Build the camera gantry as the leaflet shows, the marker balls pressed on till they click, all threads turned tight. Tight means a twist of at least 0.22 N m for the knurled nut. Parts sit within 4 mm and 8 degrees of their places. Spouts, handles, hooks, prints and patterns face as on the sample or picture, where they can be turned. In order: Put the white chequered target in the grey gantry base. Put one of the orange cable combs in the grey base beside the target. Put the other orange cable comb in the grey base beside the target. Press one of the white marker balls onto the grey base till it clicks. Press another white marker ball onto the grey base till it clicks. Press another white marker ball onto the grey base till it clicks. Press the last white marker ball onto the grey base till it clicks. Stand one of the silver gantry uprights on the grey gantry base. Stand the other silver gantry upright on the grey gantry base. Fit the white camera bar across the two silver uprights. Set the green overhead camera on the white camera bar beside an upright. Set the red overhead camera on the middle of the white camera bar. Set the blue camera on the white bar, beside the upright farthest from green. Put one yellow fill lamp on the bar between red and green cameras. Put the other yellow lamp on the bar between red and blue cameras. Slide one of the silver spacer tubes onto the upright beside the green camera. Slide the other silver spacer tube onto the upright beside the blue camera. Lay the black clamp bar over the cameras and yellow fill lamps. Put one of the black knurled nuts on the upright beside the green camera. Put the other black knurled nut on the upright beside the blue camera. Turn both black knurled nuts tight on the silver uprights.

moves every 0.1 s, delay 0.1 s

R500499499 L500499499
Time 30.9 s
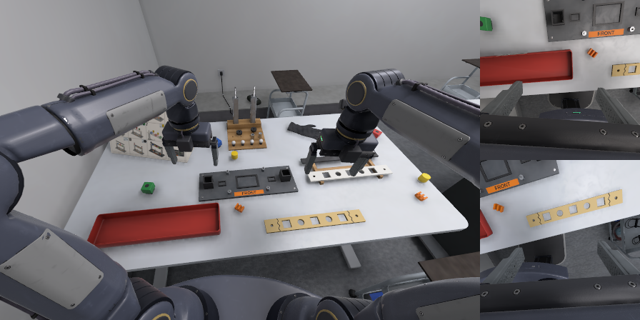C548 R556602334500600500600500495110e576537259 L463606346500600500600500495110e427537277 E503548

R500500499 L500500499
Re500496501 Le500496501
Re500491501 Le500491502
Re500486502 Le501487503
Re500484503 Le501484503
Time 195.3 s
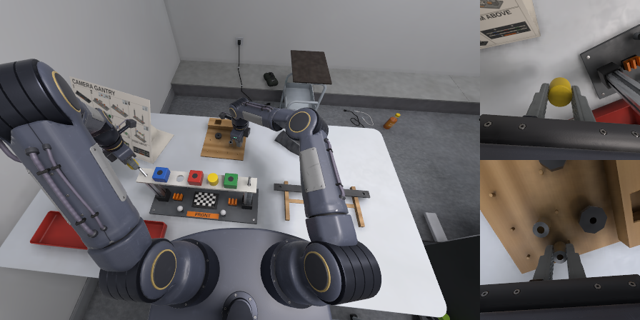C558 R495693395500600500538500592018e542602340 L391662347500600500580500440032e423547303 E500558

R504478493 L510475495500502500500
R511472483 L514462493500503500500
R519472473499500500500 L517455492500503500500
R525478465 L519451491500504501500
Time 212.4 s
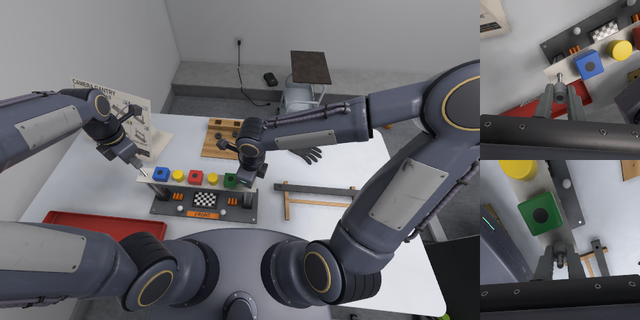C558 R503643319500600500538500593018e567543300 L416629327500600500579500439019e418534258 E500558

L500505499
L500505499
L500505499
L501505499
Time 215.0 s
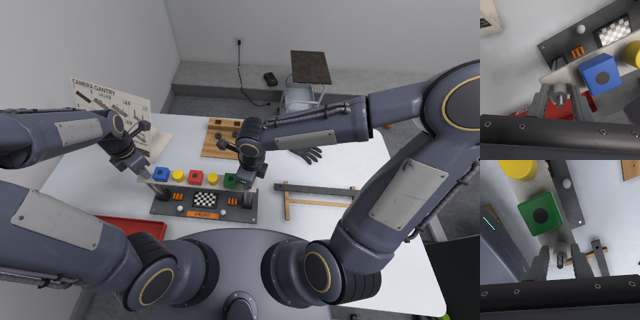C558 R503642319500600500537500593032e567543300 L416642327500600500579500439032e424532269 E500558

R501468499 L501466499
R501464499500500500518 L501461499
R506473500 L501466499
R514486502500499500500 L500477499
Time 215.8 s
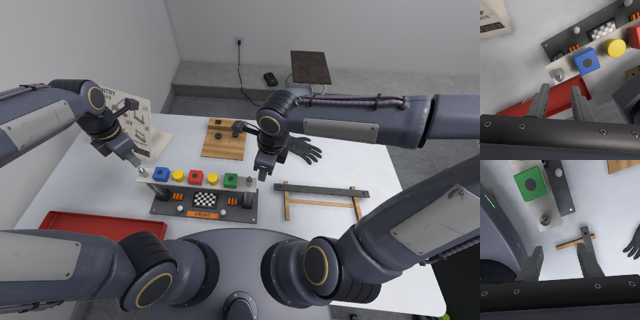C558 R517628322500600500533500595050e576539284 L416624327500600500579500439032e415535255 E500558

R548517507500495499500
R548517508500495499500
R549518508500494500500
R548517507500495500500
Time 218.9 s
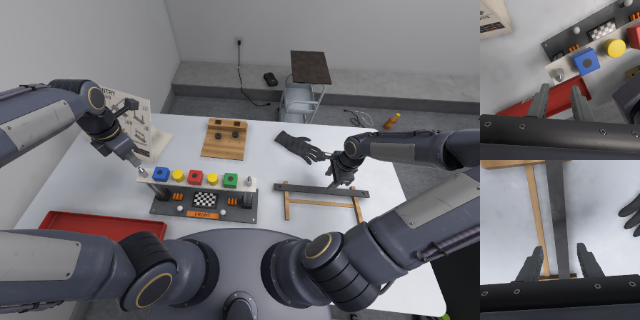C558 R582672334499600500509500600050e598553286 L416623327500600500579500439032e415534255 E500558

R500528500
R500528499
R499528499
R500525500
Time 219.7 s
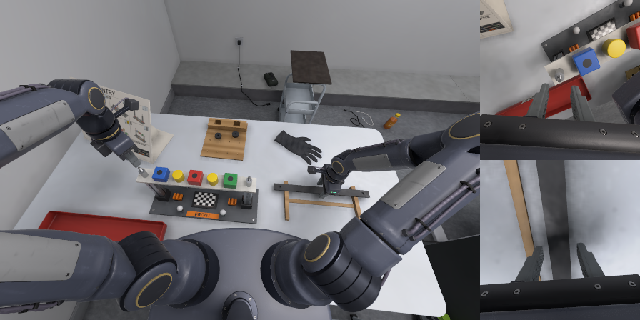C558 R582694334499600500509500600050e601566301 L416624327499600500579500439032e415535255 E500558

hold
R500499500500499500466
hold
R500500499
hold
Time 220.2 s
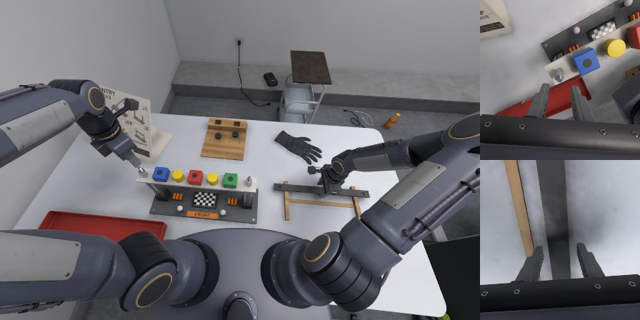C558 R582694334499600500508500600050e601566301 L416624327500600500579500439032e415535255 E500558

hold
hold
hold
hold
R497488499 L489500493
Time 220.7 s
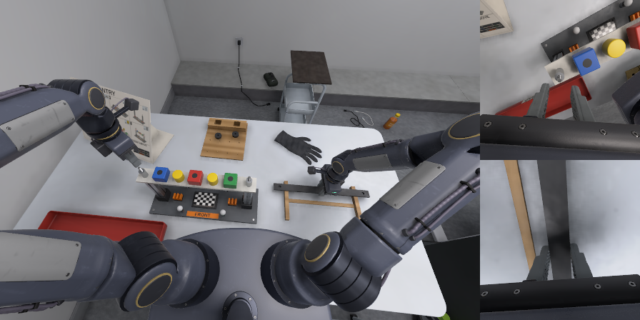C558 R582694334499600500508500600029e601567301 L416624327499600500579500439032e415535255 E500558

R493476499 L477501487
R485464498 L464501481
R479458497 L457501478
R476454497 L452502476
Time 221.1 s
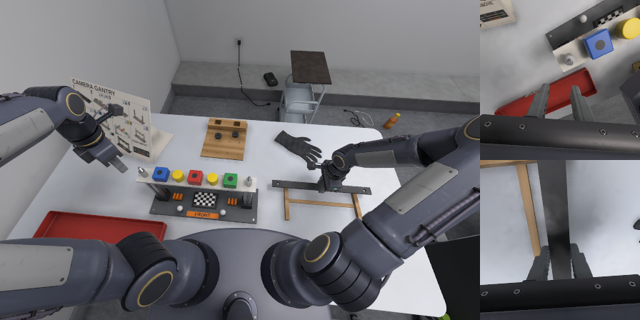C558 R577683334500600500508500600029e599560297 L405624321500600500579500439032e412536250 E500558

R476454497e486475475 L452503476e492506484
R477454498e486477475 L453502476500500500500
R477454498500501500500e484478475 L454502476
R476454497 L454502476
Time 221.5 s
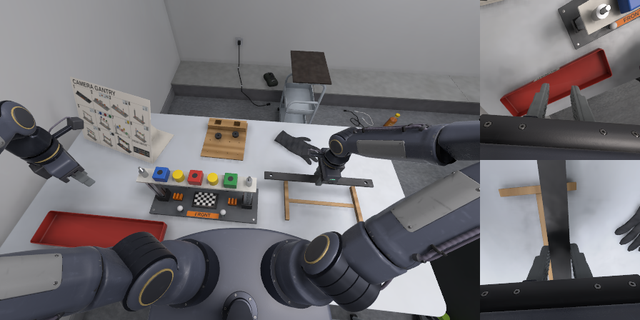C558 R567663333500600500508500600029e592548286 L384625311500600500579500439032e409539243 E500558

R475454497 L457502478
R475455497 L467501483
R472457498 L477500489
R466462497 L488500494
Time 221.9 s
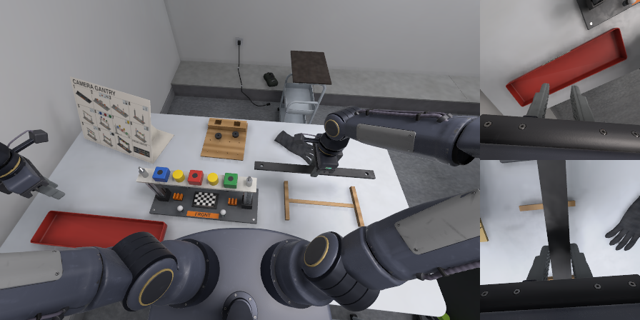C558 R556643332500600501509499600029e585540275 L368626303500600500579500439032e409539242 E500558

R461470496
R456477496 L501499499500500500500
R453483496
R451487496
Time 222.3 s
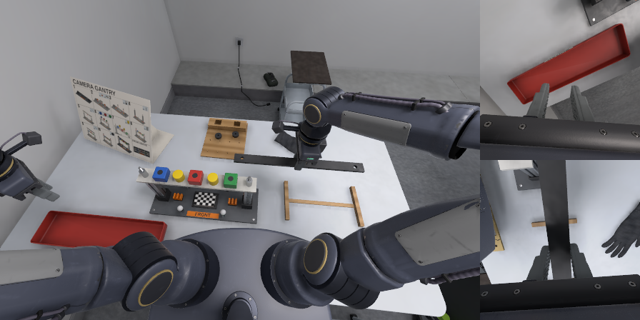C558 R538631330500600500509500600029e581538273 L366626302500600500579500439032e409539243 E500558

R450489495
R449492495
R449495495
R449497495e480509538
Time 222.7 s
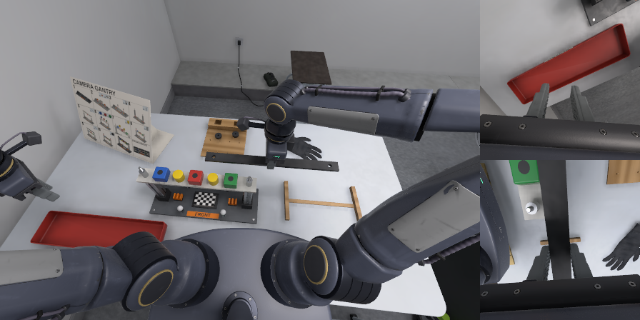C558 R516627328500600500509500600029e577539285 L366626302500600500579500439032e409539243 E500558

R450499495
R449500495
R449499495
R449499495
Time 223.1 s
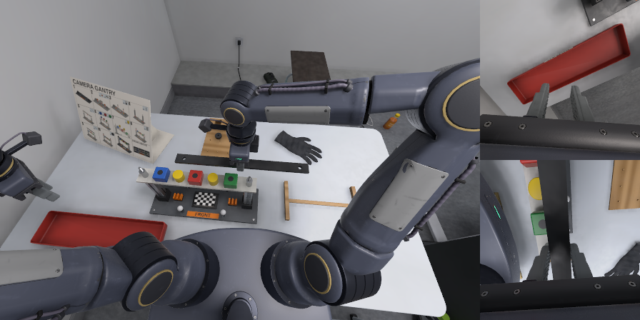C558 R494626326501600500509500600029e566543300 L366626302500600500579500439032e409539243 E500558

R449499495
R451499495 L501499499
R451500495
R459501495500501501500
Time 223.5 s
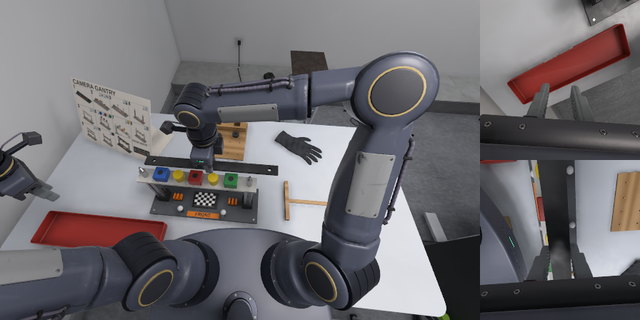C558 R471626325501600500509500600029e548547309 L366626302500600500579500439032e409539243 E500558

R469502496
R483507498e485509507
R494511499
R500508499
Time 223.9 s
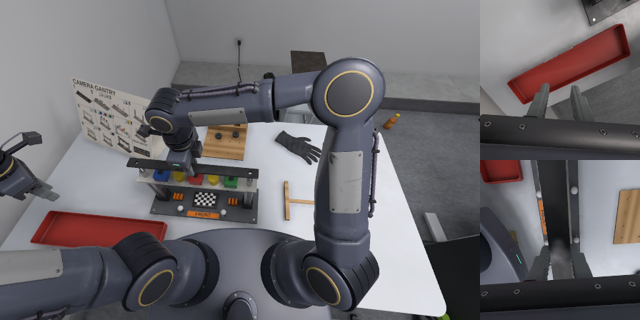C558 R460629324500600500510500600029e535551313 L366626302500600500579500439032e409539243 E500558

R501502499
hold
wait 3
R502499499
R503499499 L502499499
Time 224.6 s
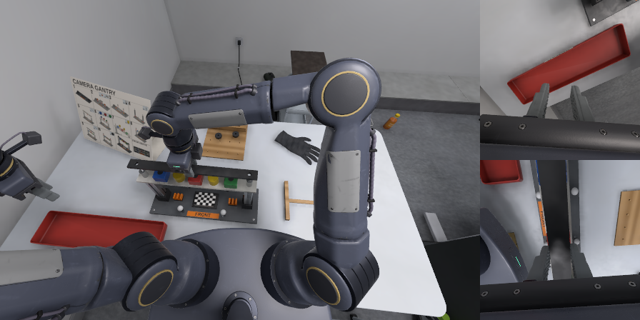C558 R459630323500600500510500600029e535552314 L366626302500600500579500439032e409539243 E500558

hold
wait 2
R501500499
R501502498500499500500
R501504497
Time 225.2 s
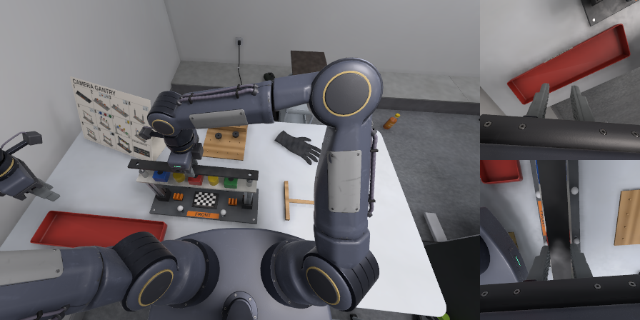C558 R460630324500600500510500600029e535552314 L366626302500600500579500439032e409539243 E500558

R501505498
R501505499
R501505499
R501505499
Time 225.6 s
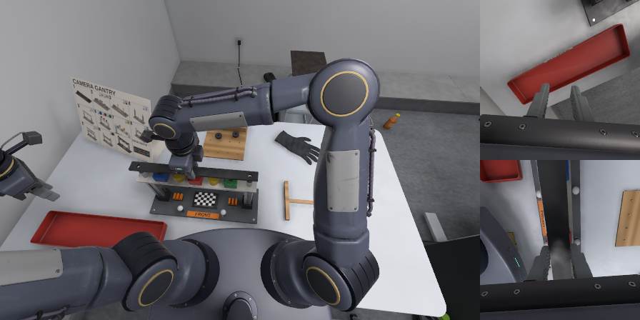C558 R460633323500600500509500600029e535552314 L366626302500600500579500439032e409539243 E500558

R501505499
R501505499
R501504499
R502504499
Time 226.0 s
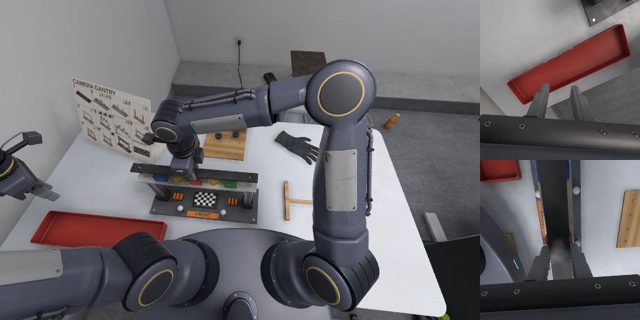C558 R460635323500600500509500600029e534553315 L366626302500600500579500439032e409539243 E500558

R502505499
R501505499
R500505499
R501504499
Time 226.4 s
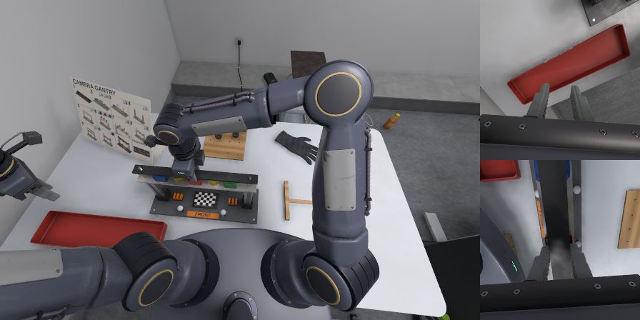C558 R460638323500600500509500600029e534554315 L366626302500600500579500439032e409539243 E500558

R502505499
hold
hold
R501506499500499500513
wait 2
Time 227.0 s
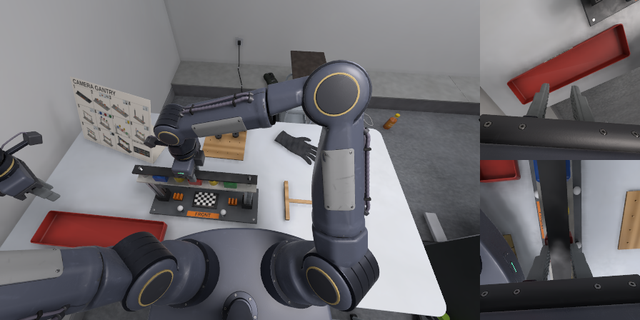C558 R460638323500600500509500600029e533554316 L366626302500600500579500439032e409539243 E500558

hold
hold
R502502500
R502492499501500500500
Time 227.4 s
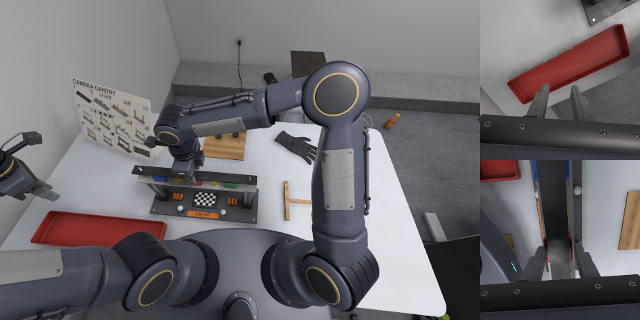C558 R459639323500600499508501600042e533554316 L366626302500600500579500439032e409539243 E500558

R502481499501500500504
R501475501501501501500
R503478505500502500500
R507488515500507501500
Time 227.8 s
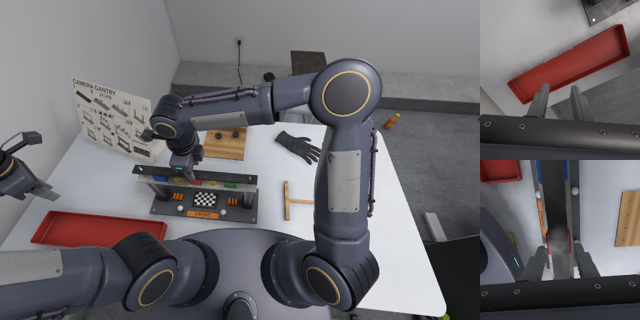C558 R460631324499600500509500600043e535552314 L366626302500600500579500439032e409539243 E500558

R510496526500512502500
R513499534501516502500
R514501538501517502500e510506508
R514509538501517503500
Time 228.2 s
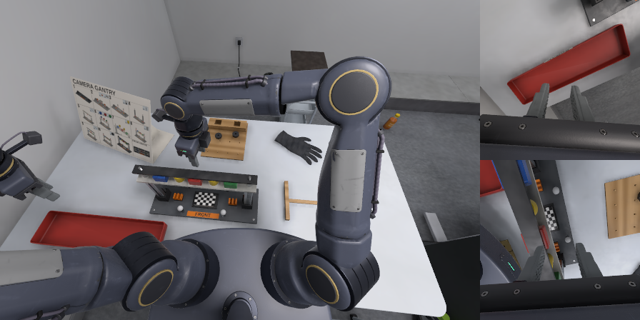C558 R464629336497600501528500596046e539551314 L366626302500600500579500439032e409539243 E500558

R513518537501517503500
R514524537502517502500
R514528538502517502500
R514530538502517502500
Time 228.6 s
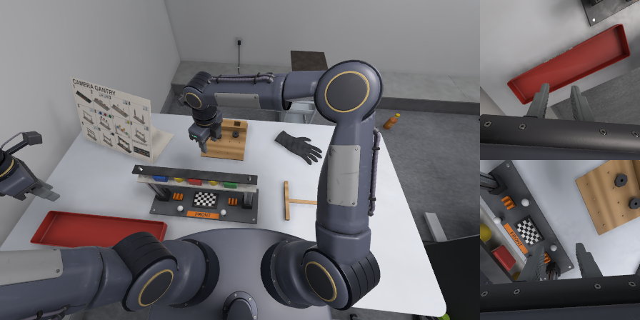C558 R470638353494600504552500586046e541556319 L366626302500600500579500439032e409539243 E500558

R514530538502517503500
R515531540503517502500
R514530539503517502500
R514531539503517502500e498524516
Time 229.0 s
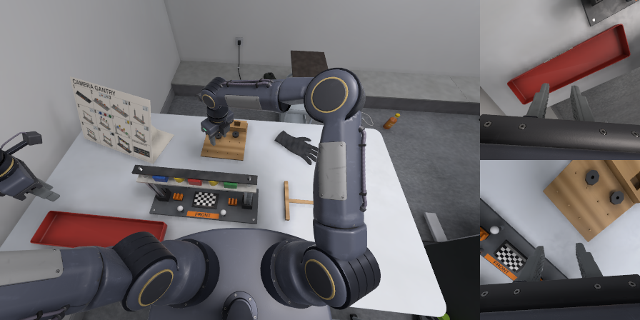C558 R475652370493599508572499570046e541563325 L366626302500600500579500439032e409539243 E500558

R515531538503517501500
R515532539503517501500
R514531538503517502500
R515531538503517502500
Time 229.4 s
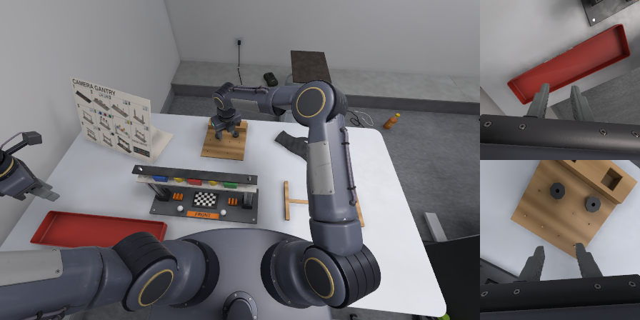C558 R481666388494599513587499549046e539574331 L366626302500600500579500439032e409539243 E500558

R515530538503517501500
R514529537503516501500
R512526534503515501500
R510521527503512501500
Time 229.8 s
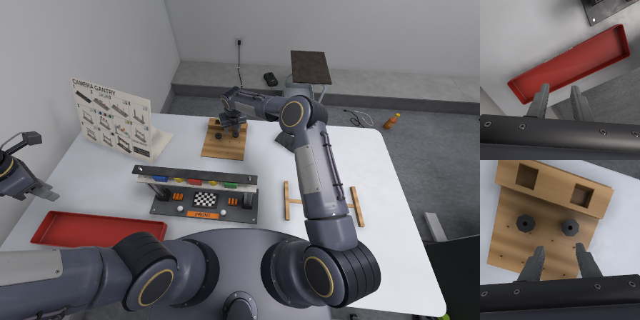C558 R487679404496598518597499525046e535588337 L366626302500600500579500439032e409539243 E500558

R507513517502508501500
R504506508
hold
R501499499
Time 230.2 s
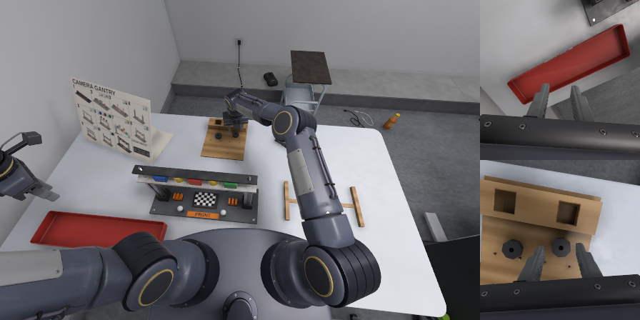C558 R489685411497598521599500515046e532598339 L366626302500600500579500439032e409539242 E500558

hold
R501501499
R501508499
R501517498
R502520498
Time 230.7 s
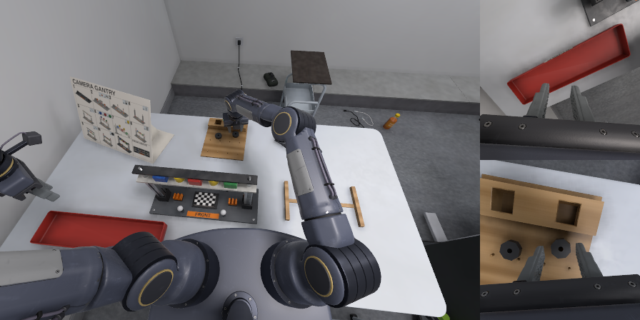C558 R489687411497598521599500516046e532598339 L366626302500600500579500439032e409539243 E500558

R502516499
R501509499
hold
hold
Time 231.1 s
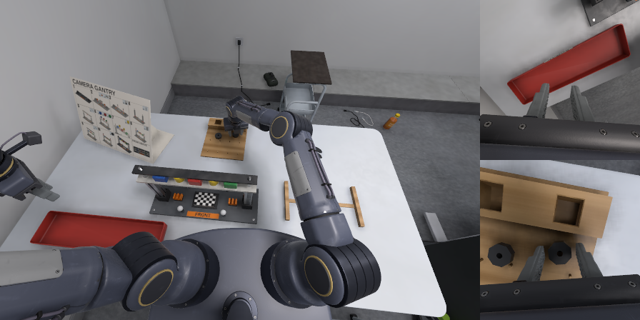C558 R490693411497598521599500516046e531603339 L366626302500600500579500439032e409539243 E500558

hold
hold
R501499499500501500473
hold
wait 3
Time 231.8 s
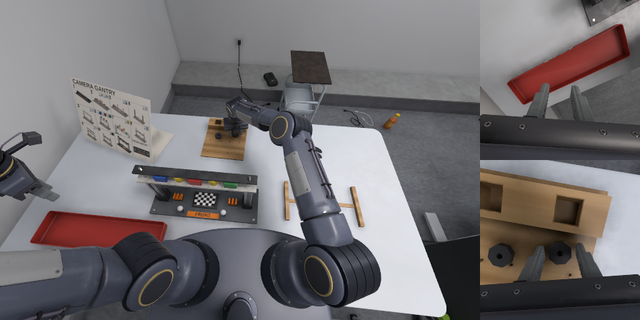C558 R490693411497598521599500515039e531603339 L366626302500600500579500439032e409539243 E500558

hold
hold
hold
R502490497 L510499507500499500515
R505479494 L520500517500498500500
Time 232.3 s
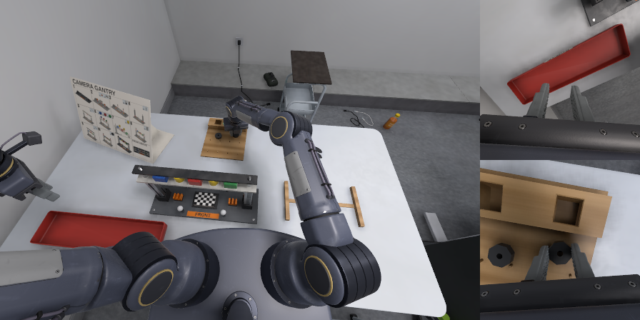C558 R490693411497598521599500515032e531603339 L367626302500600500580500439032e409539243 E500558

R513472488e520469497 L529501527500497500500
R521473479 L534501532500496500500
R529477471 L539501537500496500500
R533485466 L539502537501496500500
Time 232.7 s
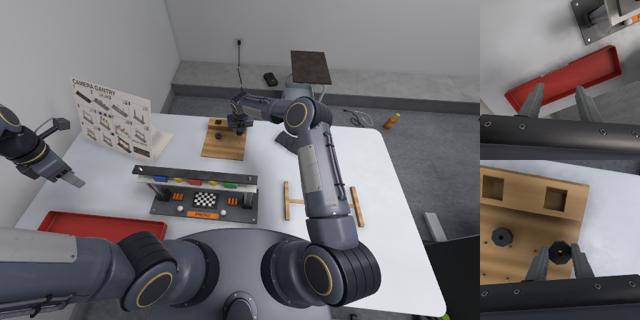C558 R496682404497598521599500515032e538590338 L379627315500600500582499443047e414535253 E500558

R535492464 L539502537501495500500
R535497464 L538502536500495500500
R536500463 L539503538500495500500
R535501464 L537505537501496500500
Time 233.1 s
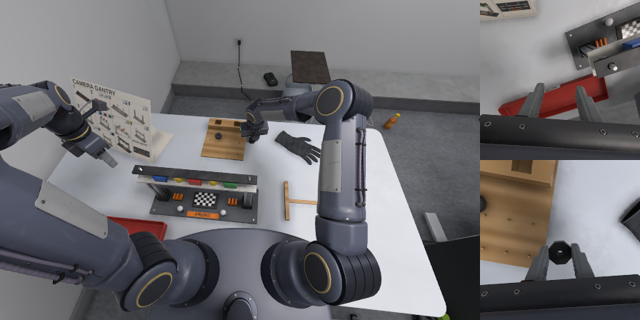C558 R511680389497598521599500515032e551574331 L395629332500600499586500449047e428532270 E500558

R535501464 L536510535501496500500
R536500463 L536516535501496500500
R536500463 L535522534501496500500e528513539
R535501464 L533525532500496500500
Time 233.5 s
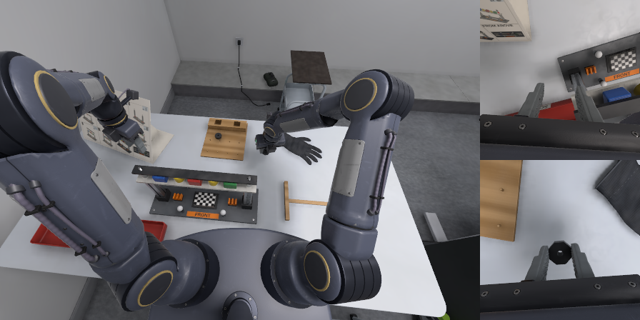C558 R524680376497598521599500515032e560563324 L409633346500600500589500454047e439534286 E500558

R535501463 L533527533500496500500
R534500465500499500500e520488482 L531526532501496499500
R533500466e519489482 L531527531501496499500
R531500468e514490484 L532527531501497500500
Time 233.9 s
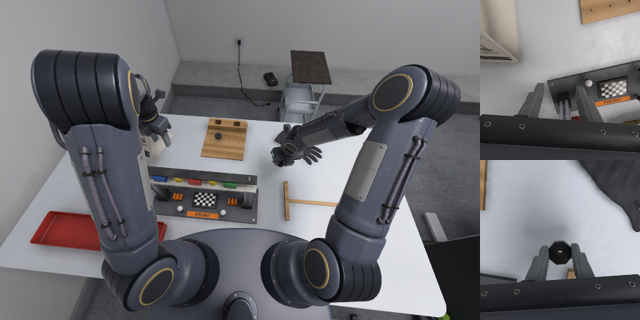C558 R541680359497598521599500516032e567556316 L425646362500600499592500461047e449542302 E500558

R524500475e509492488 L532527532501497500500
R515500483e506496493 L531527532501496500500
R507500491e503499497 L531527532501496500500
Re501500500 L531527531501496500500
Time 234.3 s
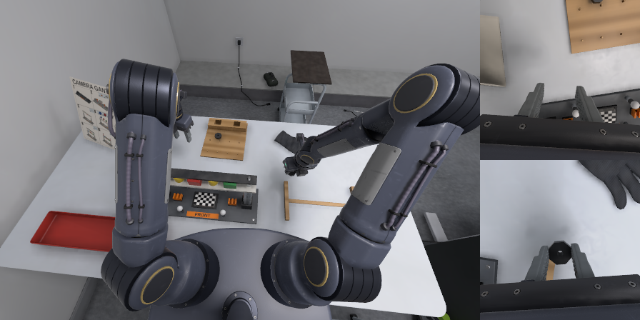C558 R550681349497598521599500516032e571552310 L439659377500600500594500466047e458553315 E500558

R500500499499500500500 L531527531501496500500
L531527532500496500500
L532527532500497500500
R499499499 L531527532501497499500
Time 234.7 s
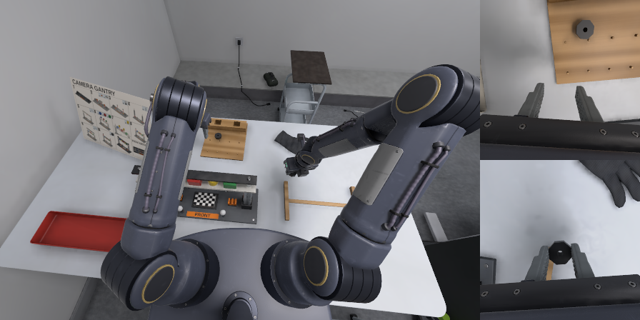C558 R551681349496598520599500516032e572553309 L453671391499600499596500472047e466569325 E500558

L530525530501496499500
L528524529501496500500
L521518522
L515513514501499500500
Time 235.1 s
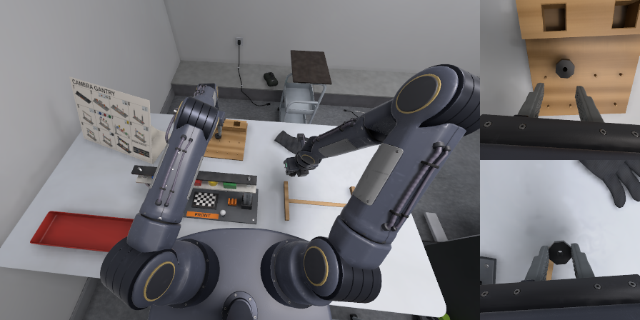C558 R551681349496598520599500516032e572553309 L465683404500600500597500476047e469587333 E500558

L507505507
hold
L499499499
hold
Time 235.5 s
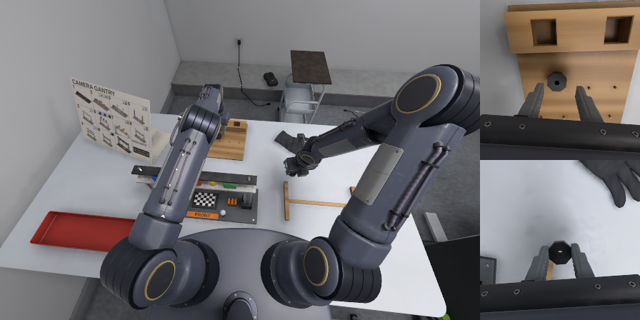C558 R551681349496598520599500516032e572553309 L468685407500600500597500477047e470595335 E500558

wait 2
R498499499 L498499500
L497499500
R498500499
R499500499
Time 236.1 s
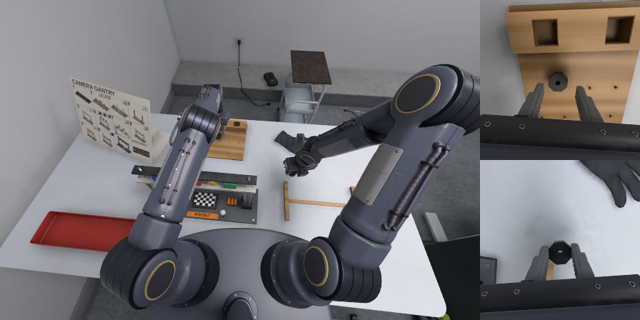C558 R550681349496598520599500516032e572552309 L468685407500600500597500477047e469595335 E500558

L499499499500499500500
hold
L499503499
L499512499
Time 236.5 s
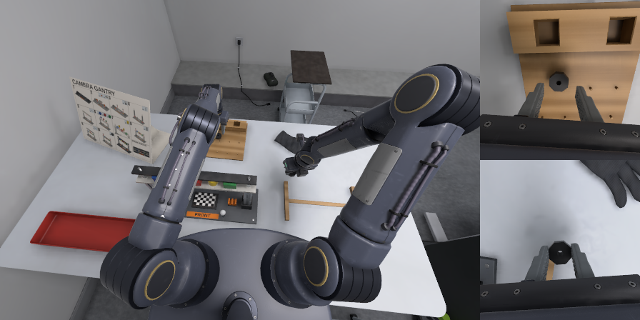C558 R550681349496598520599500516032e572553309 L468685407500600500598500478047e469595335 E500558

L498519499500500499500
L498520500
L499514500
hold
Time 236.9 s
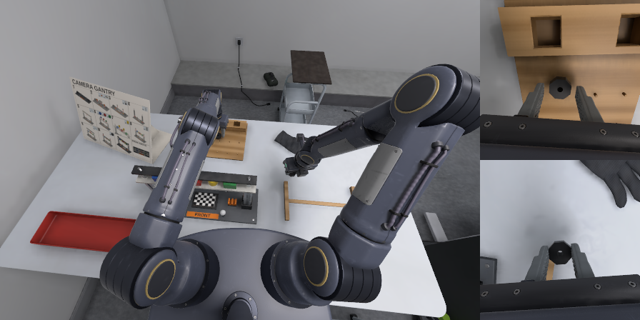C558 R550681349496598520599500516032e572553309 L467692408500600500598500478047e468599337 E500558

L500500499500500500500
hold
hold
L499499499500500500473
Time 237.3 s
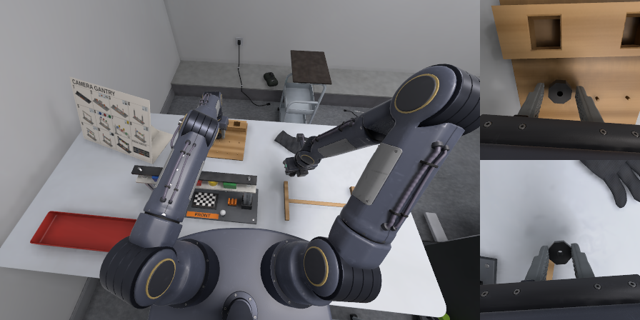C558 R550681349496598520599500516032e572553309 L467694408500600500598500478047e468601337 E500558

hold
hold
hold
hold
hold
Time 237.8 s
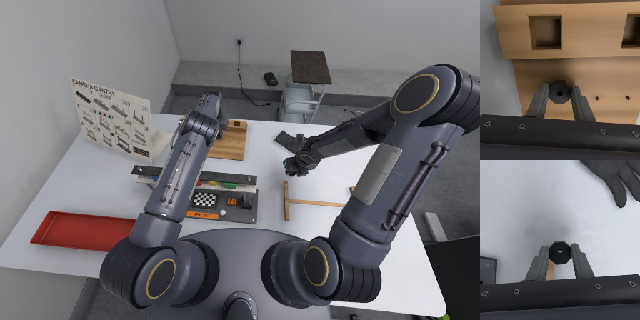C558 R550681349496598520599500516032e572553309 L467694408500600500598500478033e468601337 E500558

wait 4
L500500498
hold
hold
hold
R494489496 L499490496
